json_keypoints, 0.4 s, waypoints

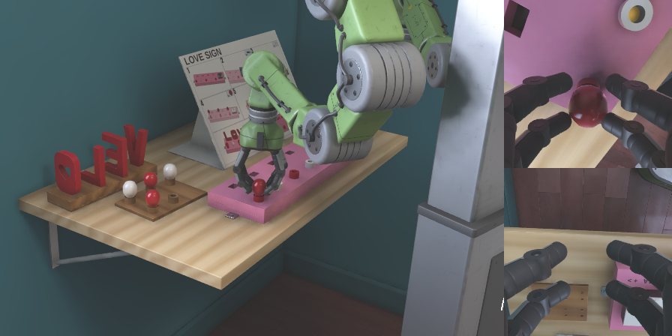R 405 -408 175, 0 0 -100, -35 94 0, 30, tips 18 -23 146, 18 23 147, -18 23 146, -18 -23 147. L 366 105 72, 0 0 -100, -73 -68 0, 25, tips 19 21 147, 18 -20 146, -18 -22 146, -18 20 147. Base. Camera -692 1073 732, 68 -61 -40, -65 -76 4
{"right": {"points": [405.2, -407.6, 294.7, 414.0, -431.3, 174.8, 396.5, -384.4, 174.7], "thumb": [18.3, -23.5, 146.2], "index": [18.4, 22.6, 146.6], "middle": [-18.4, 22.6, 146.2], "ring": [-18.4, -23.4, 146.7]}, "left": {"points": [366.3, 104.6, 191.9, 350.1, 89.6, 71.9, 382.8, 120.2, 72.0], "thumb": [18.6, 20.6, 146.5], "index": [18.4, -20.2, 146.4], "middle": [-18.4, -21.5, 146.5], "ring": [-18.4, 19.7, 146.8]}, "base": [0.0, 0.0, 0.000]}

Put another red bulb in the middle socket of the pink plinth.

{"right": {"points": [404.8, -407.5, 295.0, 413.6, -431.1, 175.0, 396.2, -384.4, 174.9], "index": [18.4, 22.3, 146.7], "middle": [-18.4, 23.5, 146.4], "ring": [-18.4, -23.8, 146.4]}, "left": {"points": [365.2, 106.0, 191.4, 349.4, 91.3, 71.3, 381.4, 121.3, 71.4], "thumb": [18.0, 19.6, 146.6], "index": [18.4, -19.8, 146.5], "middle": [-18.4, -20.1, 146.5], "ring": [-18.4, 19.5, 147.0]}}
